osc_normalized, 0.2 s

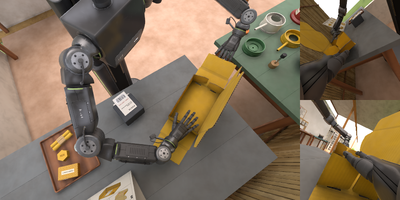R 474 -113 33, -13 62 -78, 29 77 57, 41, tips 60 73 72, 29 123 78, 5 131 83, -19 124 79, -43 106 65. L 487 347 73, 1 -8 -100, 0 100 -8, 24, tips 47 -87 63, 23 -120 82, 3 -127 87, -14 -119 86, -33 -103 72. Base. Camera 489 -329 800, -25 29 -92, 83 55 -6

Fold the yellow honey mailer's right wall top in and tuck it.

[0.000, 0.000, 0.000, 0.000, 0.000, 0.000, -0.08, 0.001, -0.005, 0.006, 0.000, 0.000, 0.000, 0.000, 0.000, 0.000, 0.000, 0.000, 0.000, 0.006, 0.003, -0.001, 0.002, -0.226, 0.127, -0.068, 0.000, 0.001, 0.37, 0.000, 0.000, 0.000, 0.000, 0.000, 0.000, 0.000, 0.000, 0.000, 0.000, 0.000, 0.000, 0.000, 0.000, 0.000, 0.000, 0.000, 0.000]
